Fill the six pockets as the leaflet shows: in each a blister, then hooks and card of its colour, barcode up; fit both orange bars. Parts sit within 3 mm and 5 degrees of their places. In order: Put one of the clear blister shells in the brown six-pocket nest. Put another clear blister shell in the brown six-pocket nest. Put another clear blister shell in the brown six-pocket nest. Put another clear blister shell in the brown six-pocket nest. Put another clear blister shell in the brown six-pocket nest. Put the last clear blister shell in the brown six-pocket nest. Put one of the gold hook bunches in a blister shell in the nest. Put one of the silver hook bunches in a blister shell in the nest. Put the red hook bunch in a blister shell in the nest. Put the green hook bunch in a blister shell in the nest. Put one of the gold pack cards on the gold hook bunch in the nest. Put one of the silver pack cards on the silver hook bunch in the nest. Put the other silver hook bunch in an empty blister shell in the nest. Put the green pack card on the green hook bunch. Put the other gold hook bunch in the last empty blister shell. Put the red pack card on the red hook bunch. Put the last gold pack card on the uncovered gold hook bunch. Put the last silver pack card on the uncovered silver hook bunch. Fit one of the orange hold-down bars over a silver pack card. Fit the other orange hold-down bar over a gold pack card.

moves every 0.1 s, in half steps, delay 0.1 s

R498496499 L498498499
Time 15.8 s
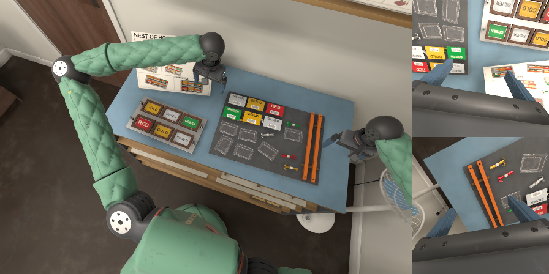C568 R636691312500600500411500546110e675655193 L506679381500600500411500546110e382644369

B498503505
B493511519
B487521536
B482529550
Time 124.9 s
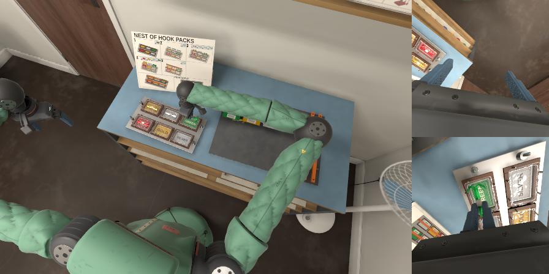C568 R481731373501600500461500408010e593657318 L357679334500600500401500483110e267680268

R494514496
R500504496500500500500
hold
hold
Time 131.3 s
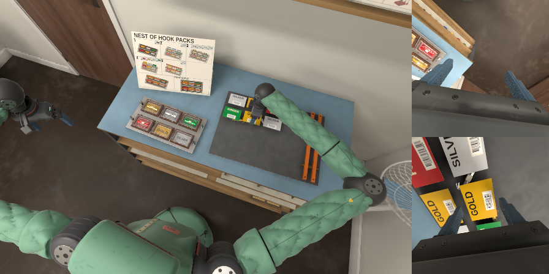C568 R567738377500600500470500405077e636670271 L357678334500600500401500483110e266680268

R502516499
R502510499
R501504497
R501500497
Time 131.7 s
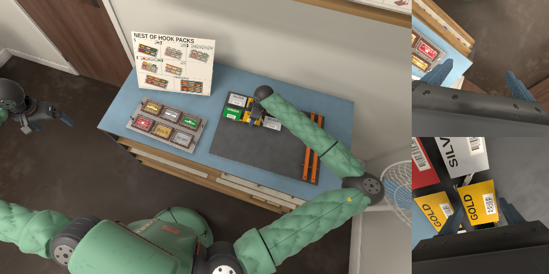C568 R567742377500600500470500405077e636672272 L357678334500600500401500483110e266680268

hold
R502498499502500499486
hold
R501498497500500500500
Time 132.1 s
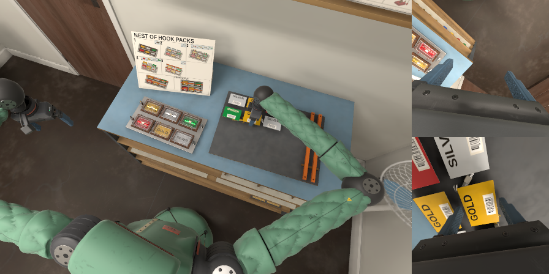C568 R567742377500600501469501405066e636672272 L357678334500600500401500483110e266680268

hold
hold
hold
R501482497
R497464499e492484511
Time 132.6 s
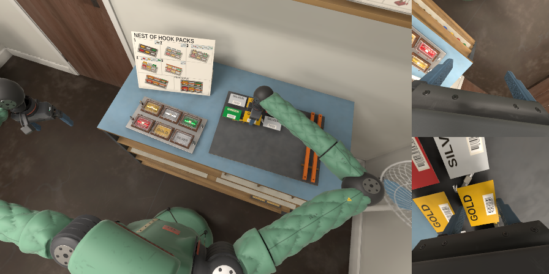C568 R567742377500600500469500405065e636672272 L357678334500600500401500483110e266680268

R482438500e487474518
R459426503e480470528
R429436507500502500500e470472547
R405460512e460474563
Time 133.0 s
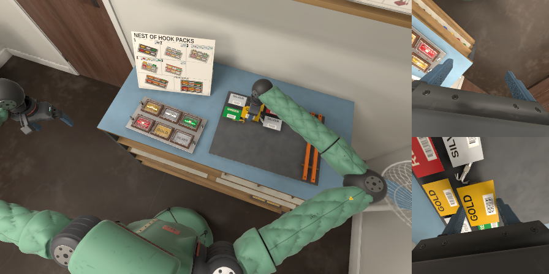C568 R561730378500600501469501405065e635667273 L357678334500600500401500483110e266680267

R393480514500502500500e452480574
R387492512500502500500e446486579
R387498512e443488578
R389496511501502502500e439490578
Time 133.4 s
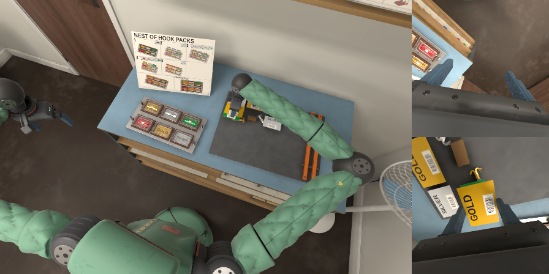C568 R537726380501600500468500405065e625662286 L357679334500600500401500483110e266680268

R389496511e436494577
R387498512501502502500e432494577
R392496512500502500500e428494575
R390496513500502500500e424492572
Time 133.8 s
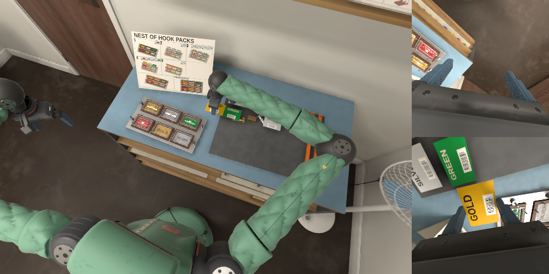C568 R513726383500600500466500406065e613659301 L357678334500600500401500483110e266680268

R390498513e420498572
R387498512501502502500e416498569
R391498510e415500566
R392496512501502502500e409502564
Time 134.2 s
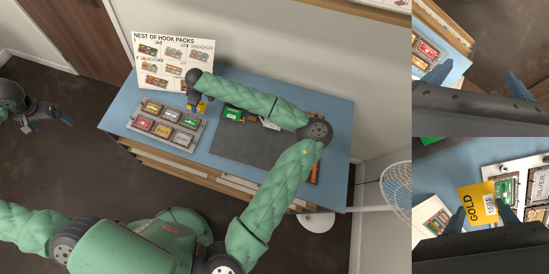C568 R486726387501600500465500406065e592656319 L357679334500600500401500483110e266680268

R390496513e407502560
R386498513500502500500e400504560
R389498511500504500500e399502553
R392498512e401506548
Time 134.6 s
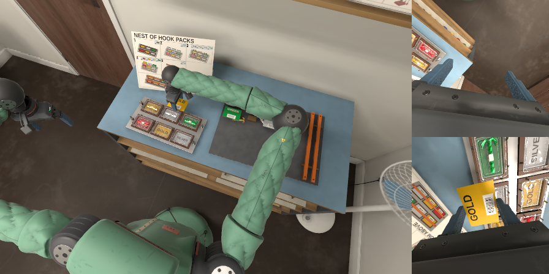C568 R462726390501600499463500407065e572655330 L357679334500600500401500483110e267680268

R392500512e397510545
R389506511501502502500e392512544
R398516511
R411524510
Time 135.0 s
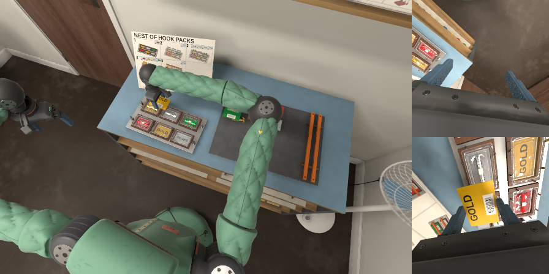C568 R438728392500600499462500408065e551656338 L357678334500600500401500483110e267680268

R442530505
R471528501
R494514501
hold
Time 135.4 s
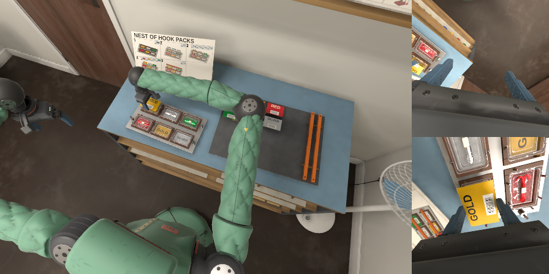C568 R430734393500600500462500408065e544661341 L357679334500600500401500483110e267680268

hold
R501498497
hold
R503504496
